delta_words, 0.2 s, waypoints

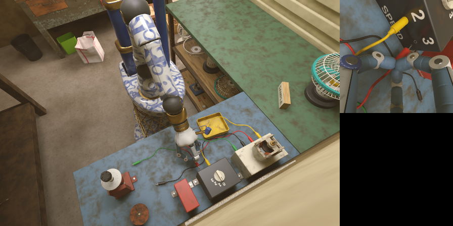R 52 730 203, 30 74 -60, -61 -34 -72, 1, tips 0 -9 133, 5 3 131, -8 6 133. Base. Camera 775, -6 86 50, 100 7 0

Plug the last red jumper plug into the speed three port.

R right 1 down 1 tipaway 0 close 1t500505497i497498498m506496496 B500500500
